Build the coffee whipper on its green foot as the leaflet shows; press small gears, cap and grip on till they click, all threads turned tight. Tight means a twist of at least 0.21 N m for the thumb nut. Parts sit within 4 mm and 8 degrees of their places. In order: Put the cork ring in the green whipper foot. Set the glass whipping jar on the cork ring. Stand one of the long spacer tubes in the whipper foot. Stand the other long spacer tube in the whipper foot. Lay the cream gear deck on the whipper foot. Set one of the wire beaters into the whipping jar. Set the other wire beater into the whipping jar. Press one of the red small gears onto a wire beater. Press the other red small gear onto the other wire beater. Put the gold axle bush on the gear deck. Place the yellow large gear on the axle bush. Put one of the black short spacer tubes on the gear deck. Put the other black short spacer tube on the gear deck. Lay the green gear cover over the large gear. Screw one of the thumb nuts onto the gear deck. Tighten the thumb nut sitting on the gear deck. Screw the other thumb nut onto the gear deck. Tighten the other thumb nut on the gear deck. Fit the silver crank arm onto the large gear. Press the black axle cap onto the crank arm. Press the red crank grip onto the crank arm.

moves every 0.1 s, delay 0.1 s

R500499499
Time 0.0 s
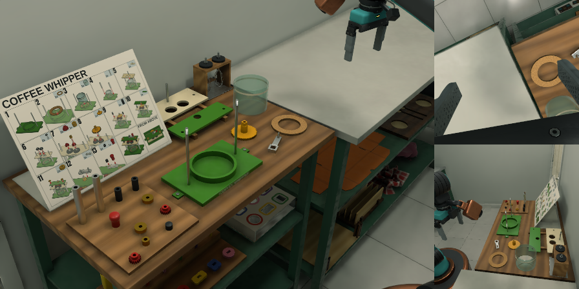C534 R603640563500600500418500443110

B505500500
B517501500
B534501500
B547501500
B554501500
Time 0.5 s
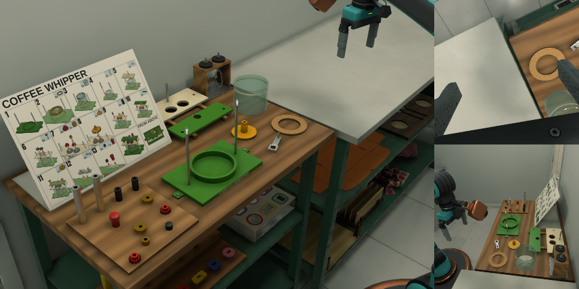C534 R596640572500600500418500443110

B553502500
B545502500
B531501500
hold
hold
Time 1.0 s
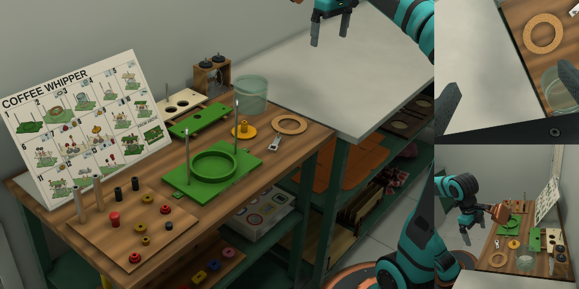C534 R584640588500600500418500443110

hold
hold
hold
hold
hold
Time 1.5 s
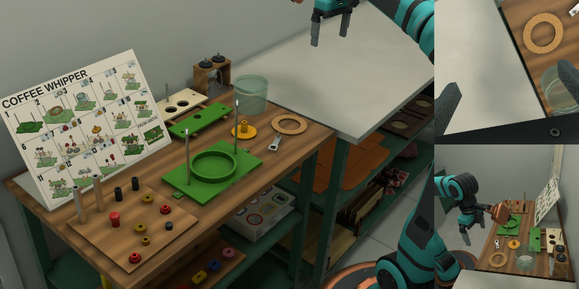C534 R585640588500600500418500443110

R499499498500501500500
R498501498500503500460
R494509497500507500460
R490519495500511500460
R484533493500516500460
R480546491500520500466
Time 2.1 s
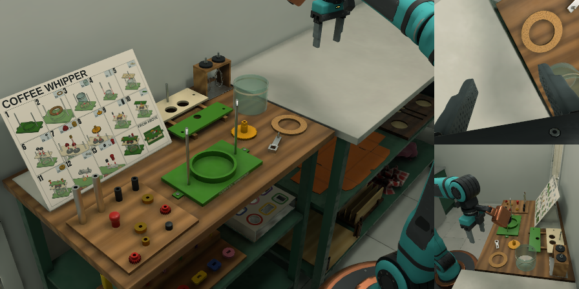C534 R582644587500600500413500451049

R478555490500522500500
R477560489500524500500
R476561489500524500500
R476562489501525500500
R476562489501525500500
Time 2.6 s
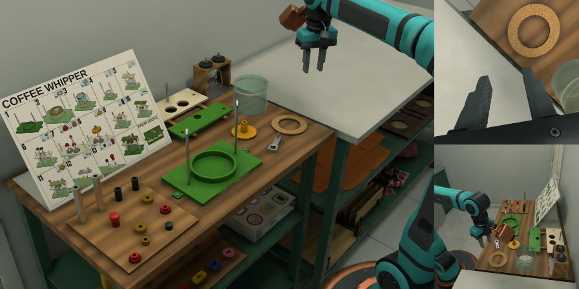C534 R573667583501600499402500481036

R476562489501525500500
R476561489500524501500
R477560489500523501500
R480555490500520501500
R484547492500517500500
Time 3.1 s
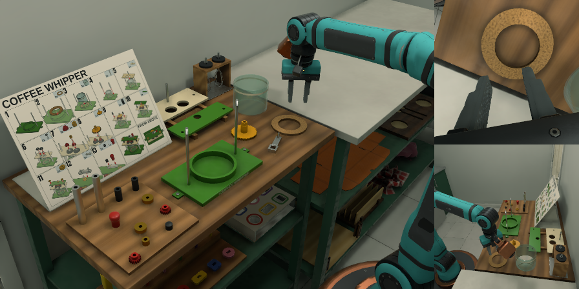C534 R564691580500600500401500513036

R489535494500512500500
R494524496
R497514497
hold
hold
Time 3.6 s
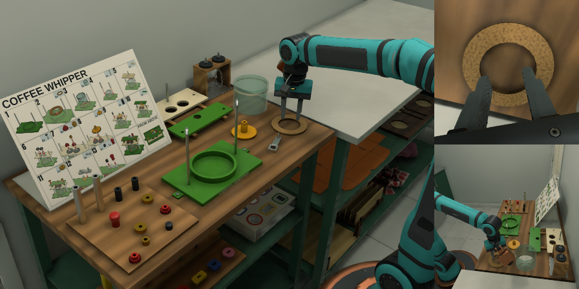C534 R560702578500600499403501523036

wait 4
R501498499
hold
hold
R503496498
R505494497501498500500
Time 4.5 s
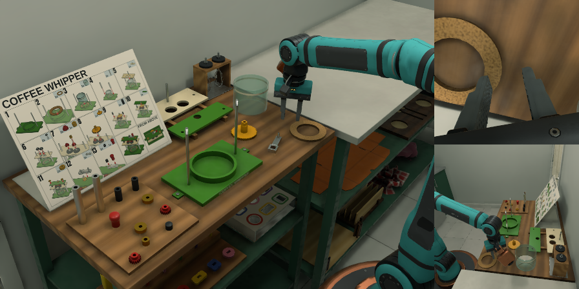C534 R560702578500600499403500523036

R511492493501495500500
R517492489500491500500
R525495485500487500500
R530499482500484500500
R530502482500484500500
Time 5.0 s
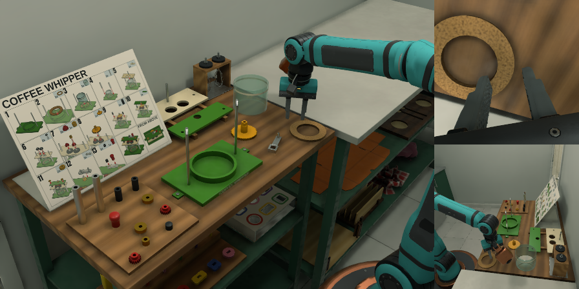C534 R566700575500600500401500514036

R526505484500486500500
R518507489500491500500
R511507494500494500500
R506505497
hold
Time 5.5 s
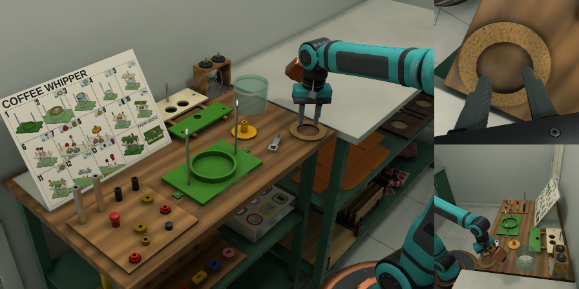C534 R574702570500600500400500498036

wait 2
R500499499
hold
R500500499
R500503499
R500508499
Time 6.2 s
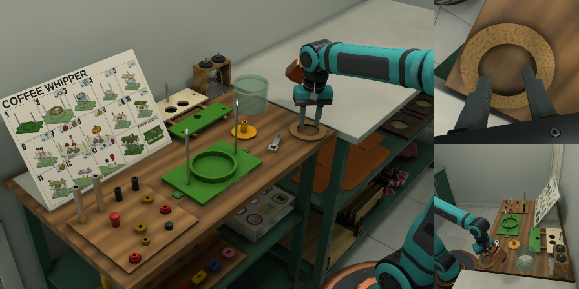C534 R574703570500600500400500498036

R499512499
R500515499
R500512499
R500508499
R500504499
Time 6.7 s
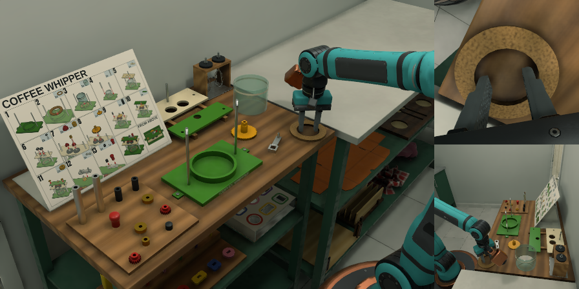C534 R574708570500600500400500498036

R500501499500501500523
R501500499500500500500
hold
R501499499500499500500
hold
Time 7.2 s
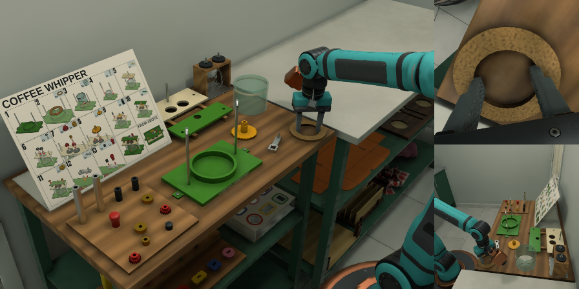C534 R574708570500600500400500497052

hold
R500498499
R499494499
R498488496
R494479489
R488471480500501500500
R480465468
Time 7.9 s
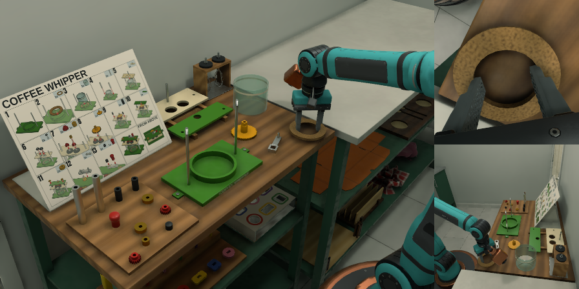C534 R573704568500600500400500497052

R473463457
R468464449
R465465444
R463466441
R461466441
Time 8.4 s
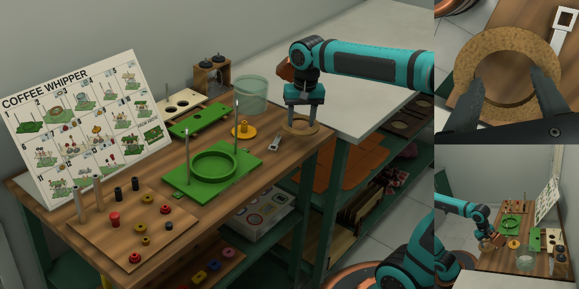C534 R561691552501600500400501498052

R459466442
R458466444
R455466446
R453465448
R450465452
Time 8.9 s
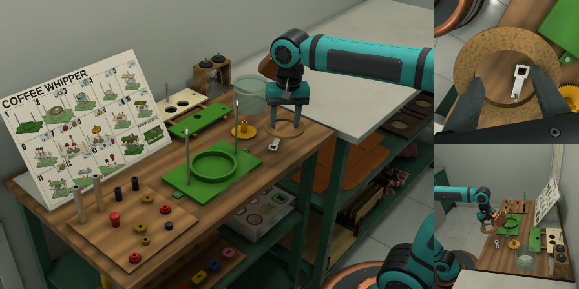C534 R545678530501600501400501498052

R447465456
R443466463
R439467470
R436470479
R436477488
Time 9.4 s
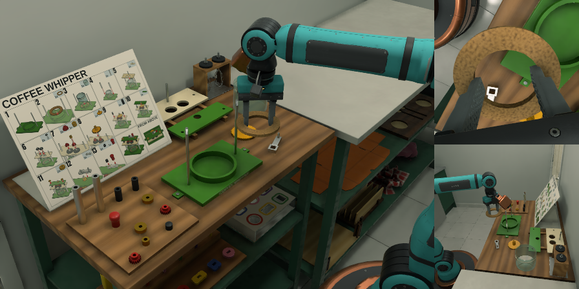C534 R523665516501600500400501498052

R443492497
R452510504
R465532508500500501500
R475550509
R484563508
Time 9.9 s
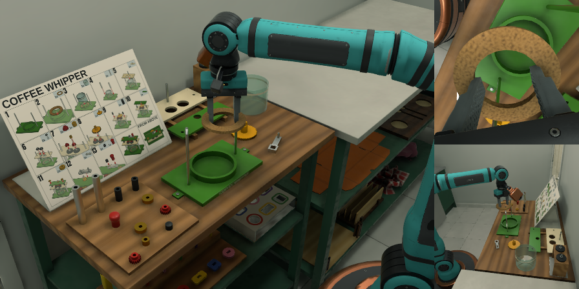C534 R503667516501600500400501498052

R489568508
R492564507
R494556506
R496543504
R498530502
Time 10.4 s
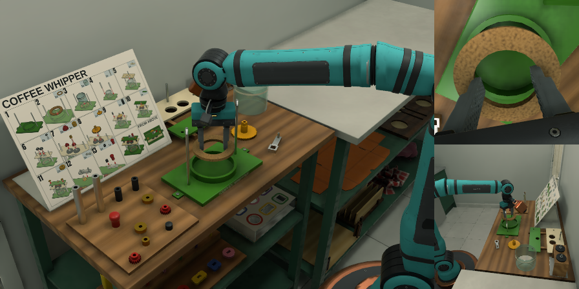C534 R499691519500600500400500498052

R500516501
R501507500
hold
hold
hold
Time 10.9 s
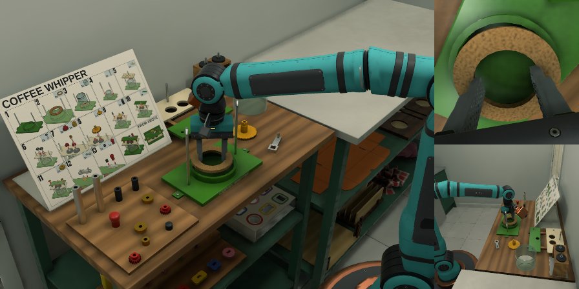C534 R498697519500600500400500498053

hold
hold
hold
R502498500
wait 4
R502500500
R503502500
R504506500
R504510500
R503513500
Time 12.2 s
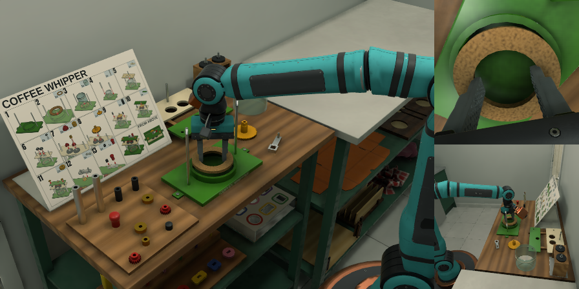C534 R499699519500600500400500498053

R502514500
R501513499
R501511499
R501507499
hold
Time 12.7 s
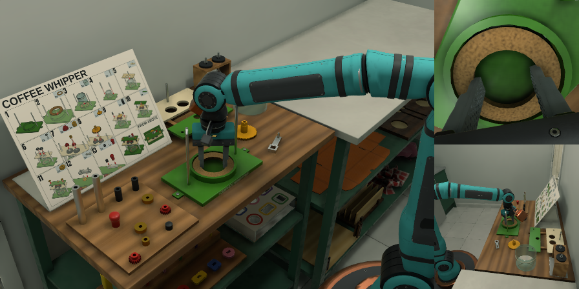C534 R499704519500600500400500498053

hold
hold
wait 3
R501499500500500500490
R501499500500500500490
hold
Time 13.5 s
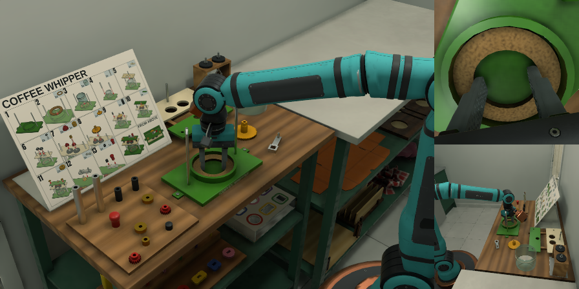C534 R499705519500600500400500498043

hold
R501498500
R501493500
R501485500
R501471500500500500497
R499458502500500500527
R494447507
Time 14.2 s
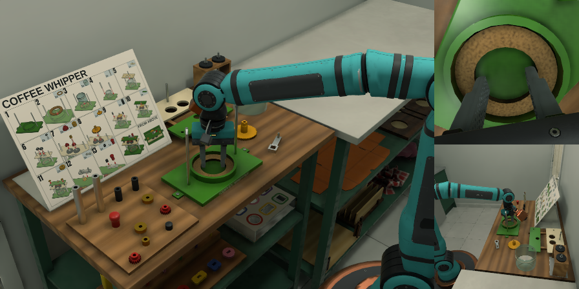C534 R499700519500600500400500498041

R488444514
R480451527
R476461539
R477475553
R483486564
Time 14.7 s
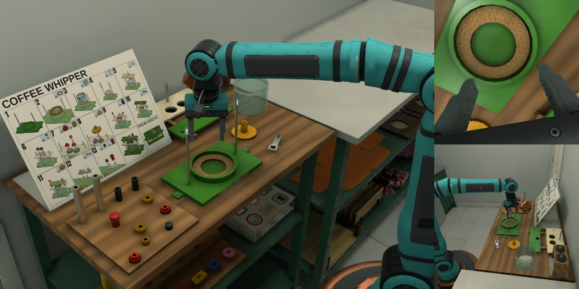C534 R492681528500600500400500498070

R494493570
R505496573
R516496573
R524497572
R532497570
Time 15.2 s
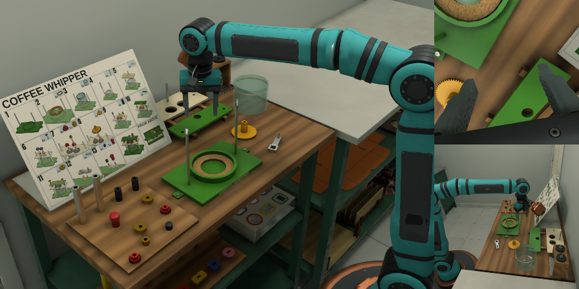C534 R492679555500600499400500498070

R538498568
R544497565
R547497563
R549497562
R550498561
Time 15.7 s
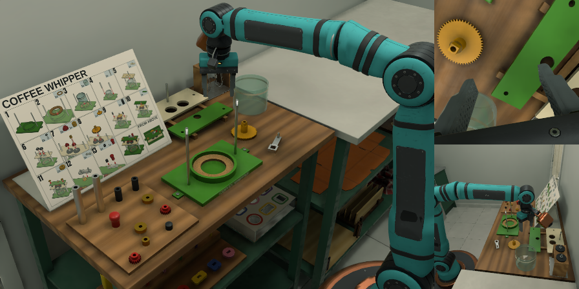C534 R507678580500600499400500498070

R551499559
R550499556
R545500549
R538502541
R527504529
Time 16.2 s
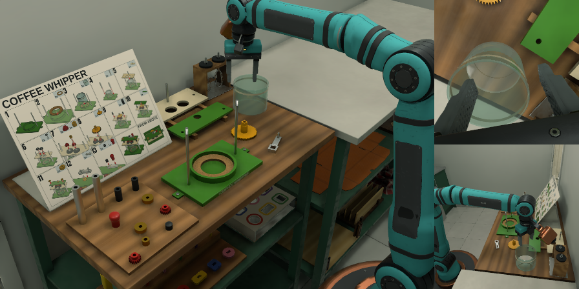C534 R526678602500600499400500498070

R518506518
hold
hold
R502500501
hold
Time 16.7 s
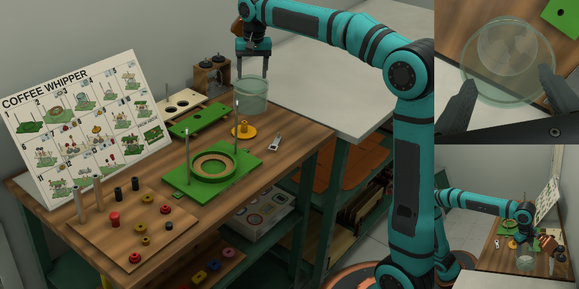C534 R531680608500600500400500498070

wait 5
R500499498
hold
hold
hold
hold
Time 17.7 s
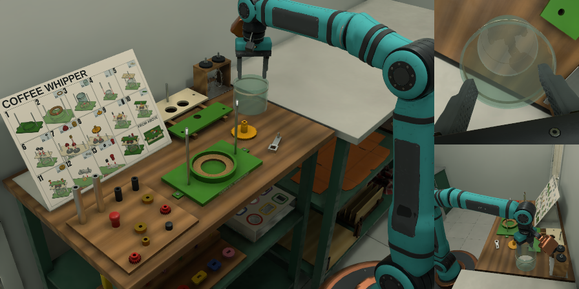C534 R531680608500600500400500498070

R500502499
R500506499500499500500
R499512499
R500517499
R500519499
R500518499
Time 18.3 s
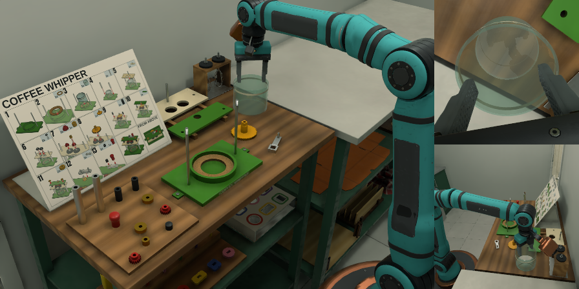C534 R531685608501600500400501497070

R500513499
R501509499
hold
R501501499500500501530
hold
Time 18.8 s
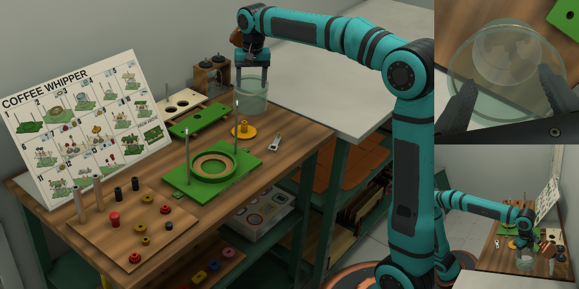C534 R531689608500600500400500497080

R500499499500499500500
hold
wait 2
R501498499
R500493498
R498486497
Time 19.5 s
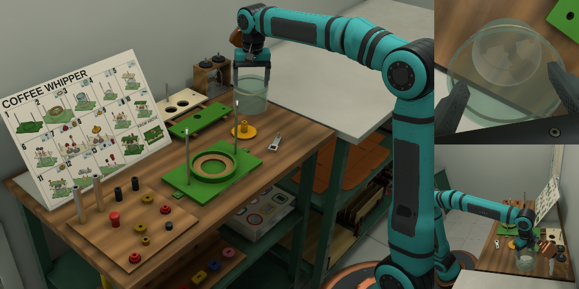C534 R531689608500600500400500496089

R494475492
R488466485500501500500
R479464474
R470467464
R462476454
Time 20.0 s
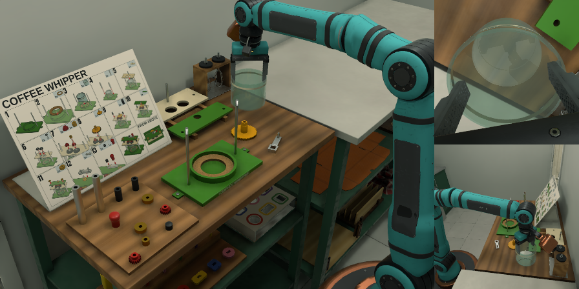C534 R526680603500600500400500497089

R456485448
R453492443
R452496440500500501500
R453498438
R455498436
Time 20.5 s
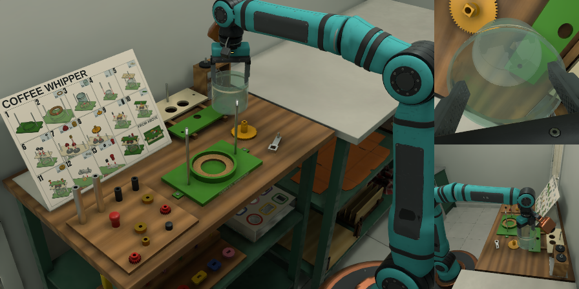C534 R509675583501600500400501497090

R458498435
R462498433
R468499430
R475499428
R485499426
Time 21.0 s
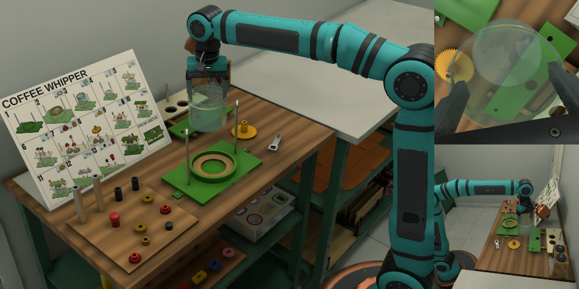C534 R493676558500600500400500497090

R495498426
R508498428
R518499432
R525500442
R527502454
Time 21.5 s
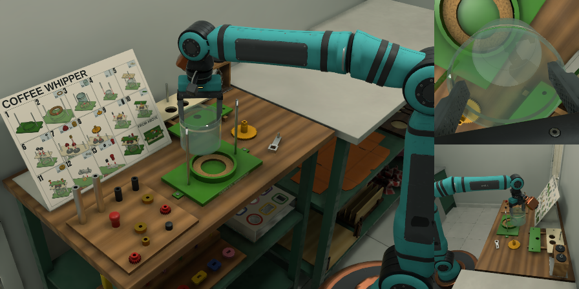C534 R492676530500600500400500497090

R523504469
R517505481
R510504490
hold
hold
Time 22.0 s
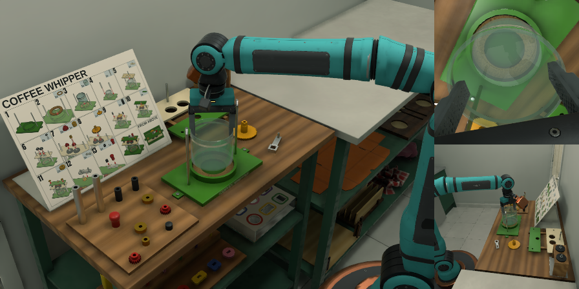C534 R499678520500600500400500497090

hold
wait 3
R501499500
R501500499
R501502499
R502504499
